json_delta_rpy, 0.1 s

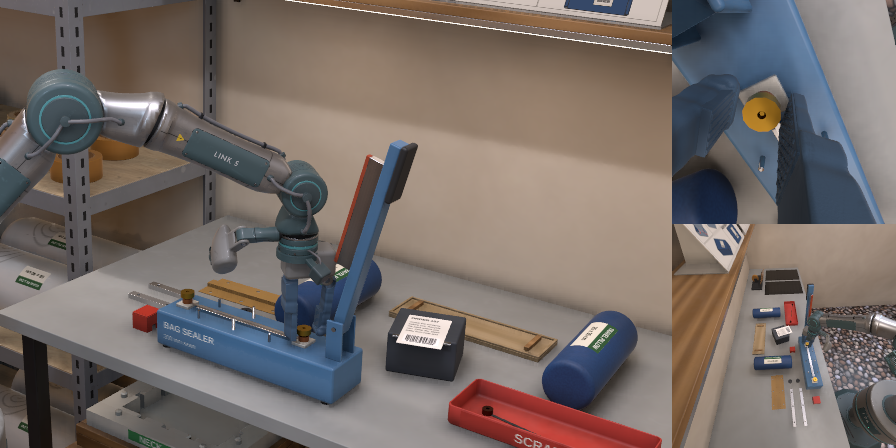R 370 -518 94, 1 1 -100, -55 84 0, 32. Base. Camera -1101 -1032 854, 90 28 -34, 31 -95 4

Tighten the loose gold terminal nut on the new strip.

{"arm": {"position": {"x": -0.2, "y": -1.1, "z": 0.4}, "rotation": {"roll": 0.0, "pitch": 0.2, "yaw": 2.4}, "grip": 0.00}}
